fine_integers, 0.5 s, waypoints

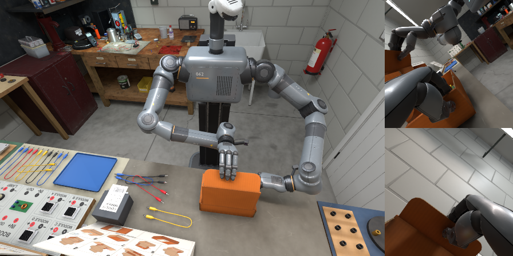R 553 84 251, 89 0 -46, 46 0 89, 0, tips 16 39 122, 24 52 124, 6 52 124, -13 54 121. L 475 203 63, -3 -50 -87, 5 87 -50, 4, tips 17 -37 121, 24 -58 125, 6 -58 125, -14 -59 121. Base. Camera 907 24 831, -70 -13 -70, -14 99 -4
55327,8421,25141,15493,15567,9465,0,1624,3873,12228,2398,5245,12392,560,5235,12449,-1316,5368,12130,47464,20328,6254,-924,-30181,8017,397,1665,-3740,12145,2447,-5802,12517,560,-5771,12492,-1369,-5941,12074,0,0,0

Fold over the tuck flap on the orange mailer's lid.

54266,8534,21177,13828,13886,10843,30,1701,4310,12034,2393,4983,12271,560,5109,12340,-1303,5266,12095,47405,20339,5557,-927,-30086,8119,0,1880,-6451,10940,2243,-3361,11320,560,-4449,11833,-1369,-5445,11886,1,0,0
